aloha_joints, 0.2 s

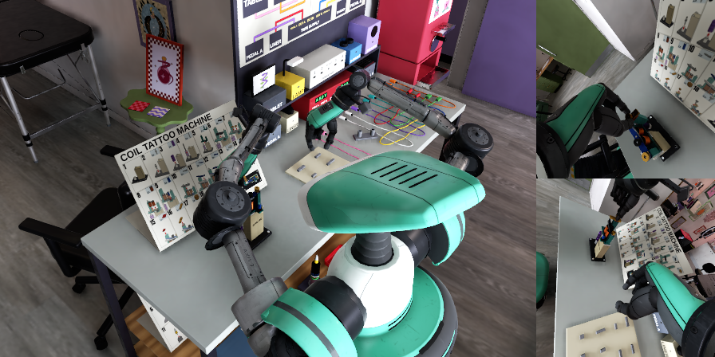R joints -15 91 39 104 118 -78 -38, 423 -366 1120, 0 0 -100, 59 81 0, 15, tips 15 26 125, 15 68 125, 6 43 74, -10 40 66, -21 39 59. L joints 116 -13 -101 56 95 -116 140, 485 -74 1102, -1 -5 -100, -21 -98 5, 2, tips 14 -35 125, 16 -59 126, 6 -45 64, -10 -42 57, -22 -41 52. Torso joints 278. Base. Camera -223 566 1950, 51 -56 -65, -74 -67 0
[2.032, -0.225, -1.763, 0.982, 1.651, -2.031, 2.435, 0.02, 0.014, -0.035, 0.125, 0.016, -0.059, 0.126, 0.006, -0.045, 0.064, -0.010, -0.042, 0.057, -0.022, -0.041, 0.052, -0.264, 1.592, 0.675, 1.810, 2.067, -1.367, -0.656, 0.15, 0.015, 0.026, 0.125, 0.015, 0.068, 0.125, 0.006, 0.043, 0.074, -0.010, 0.040, 0.066, -0.021, 0.039, 0.059, 0.278, 0.000, 0.000, 0.000]

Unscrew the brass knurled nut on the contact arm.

[2.035, -0.228, -1.767, 0.977, 1.656, -2.030, 2.433, 0.00, 0.015, -0.044, 0.122, 0.016, -0.050, 0.123, 0.006, -0.045, 0.064, -0.011, -0.042, 0.057, -0.021, -0.040, 0.053, -0.264, 1.591, 0.676, 1.810, 2.067, -1.367, -0.656, 0.15, 0.015, 0.026, 0.125, 0.015, 0.068, 0.125, 0.006, 0.043, 0.074, -0.010, 0.040, 0.065, -0.021, 0.039, 0.059, 0.278, 0.000, 0.000, 0.000]
